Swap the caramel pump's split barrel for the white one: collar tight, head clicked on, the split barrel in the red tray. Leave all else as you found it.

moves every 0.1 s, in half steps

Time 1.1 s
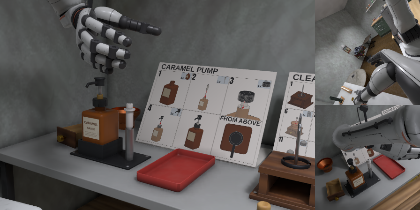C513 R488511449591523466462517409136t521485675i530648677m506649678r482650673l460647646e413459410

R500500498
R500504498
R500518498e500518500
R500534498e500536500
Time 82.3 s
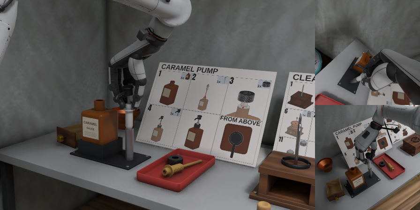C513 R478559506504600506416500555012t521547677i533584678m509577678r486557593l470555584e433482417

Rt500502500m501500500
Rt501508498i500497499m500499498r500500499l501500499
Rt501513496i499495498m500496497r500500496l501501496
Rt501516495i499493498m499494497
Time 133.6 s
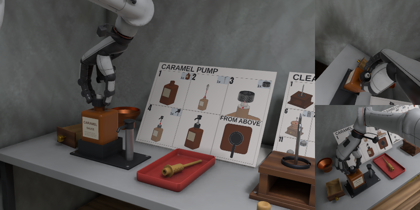C513 R454559520501600502417500556041t522535676i534597678m509598677r486557594l470555585e426481420

R500502500495470503500t501520495i499491497m500493497r500500496l500500496
R498498498498486502500t502532490i498485496m500487495r500500496l501500496
R498498500498498502500t502533489i498485496m500487496r500500496l501501496
R496498499498522502500t503533489i498483496m499486496r500500496l501501496
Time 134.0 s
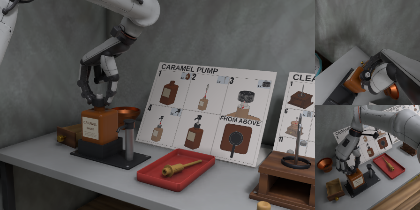C513 R455559520501600501410500544034t522539676i533595677m509595676r486557589l470556580e429483425

R497498497500548502500r500500496
R497496497502570500500t503534489r500501496l500501497
R497496497502582500500t503533489r499501496l500501497
R497496497502580500500t503532490i498485496m500488496r499501496l500501497
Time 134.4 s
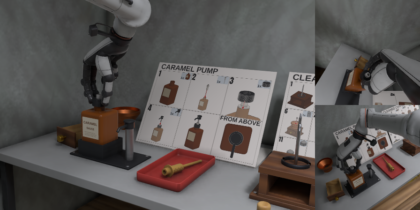C513 R454559520500600499440501580034t522538676i533594678m508594676r486558584l470557576e421478413

R497496497502574498500t503530491i498486496m500489496l500501497
R496496499502568498500t503528491i498487496m500490496r500502498l500501498
R496496499502562498500t503526493i498488497m500491497r500502498l500501499
R496496499502556498500l500501499
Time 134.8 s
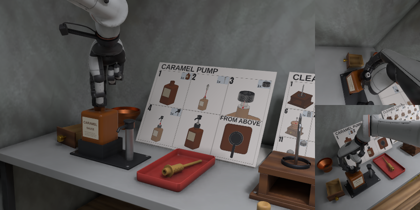C513 R454560519499600499482501598034t521538676i533594678m508594676r486559581l469558573e412475401

R496496499502550498500r499502499
R496496499502548498500t504525493
R496496499502546498500t504524493i499489497m500491497
R496496499500546498500t504523494
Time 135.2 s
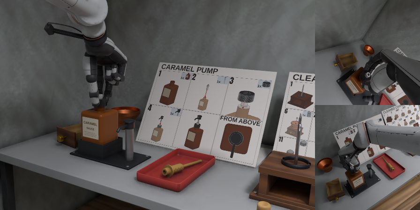C513 R454560519499600500520500598034t521538676i533594678m508595677r485561580l469559572e408475395

R496496501500546498500
R496494501500546498500
R496494501500546500500
R496496501500548500500
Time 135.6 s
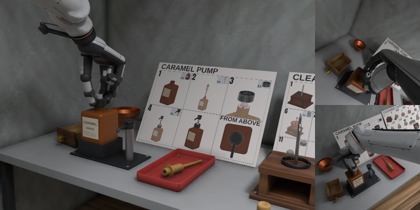C513 R454560519500600500552500585035t521539676i534595678m509595677r485561580l469559572e408475393

R496496501500554500500
R496496501500560498500
R498496502500564498500
R498496502500576500500
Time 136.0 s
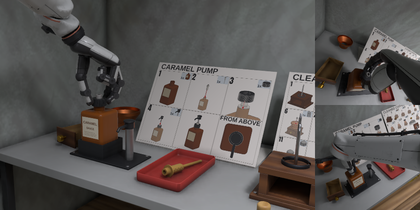C513 R454560519500600501586500551034t521539676i534595678m509596677r485561580l469559572e409475398

R498496502498588500500t505521494
R499496504498596500500
R499496504498600500500
R500496502498598502500
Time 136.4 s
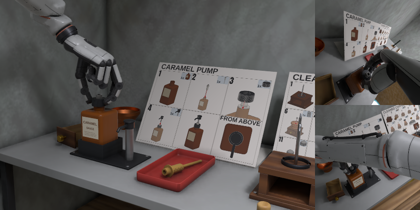C513 R454560520500600501599500484035t522539676i534595678m509596677r485561580l469559572e410478418

R500498502498596502500
R502498500500590502500
R500498500500556502500
R498498500498520502500
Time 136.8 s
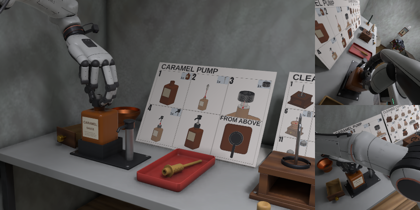C513 R454560520501600501574500433035t519540676i534595678m509597677r485561580l469559572e413486436

Rt509521494i497487496m499487495
hold
Rt507516496i498490498m499490497
R497496497502504500500t502505499i500497499m500497499
